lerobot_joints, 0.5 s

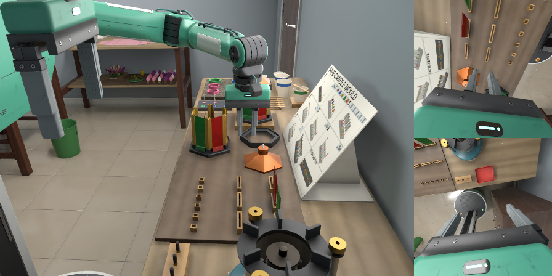R joints 125 67 -101 130 -67 98 -118, 404 -297 433, 0 0 -100, 0 -100 0, 110. L joints 75 32 -82 90 77 -89 -33, 629 143 187, 0 -1 -100, -100 1 0, 24. Torso joints 732. Base. Camera 594 -660 575, -8 89 -45, 100 7 -3
{"right_j1.pos": 124.6, "right_j2.pos": 67.5, "right_j3.pos": -101.4, "right_j4.pos": 129.7, "right_j5.pos": -66.8, "right_j6.pos": 97.6, "right_j7.pos": -117.6, "right_grip.pos": 100, "left_j1.pos": 74.8, "left_j2.pos": 32.1, "left_j3.pos": -82.1, "left_j4.pos": 90.3, "left_j5.pos": 77.1, "left_j6.pos": -89.4, "left_j7.pos": -33.2, "left_grip.pos": 22, "t1.pos": 732.2, "forward.pos": 0.0, "left.pos": 0.0, "turn_left.pos": 0.0}

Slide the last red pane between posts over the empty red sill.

{"right_j1.pos": 124.7, "right_j2.pos": 67.4, "right_j3.pos": -101.2, "right_j4.pos": 129.7, "right_j5.pos": -66.6, "right_j6.pos": 97.7, "right_j7.pos": -117.5, "right_grip.pos": 100, "left_j1.pos": 75.1, "left_j2.pos": 15.8, "left_j3.pos": -83.3, "left_j4.pos": 69.1, "left_j5.pos": 75.4, "left_j6.pos": -86.4, "left_j7.pos": -37.9, "left_grip.pos": 22, "t1.pos": 731.3, "forward.pos": 0.0, "left.pos": 0.1, "turn_left.pos": 0.0}
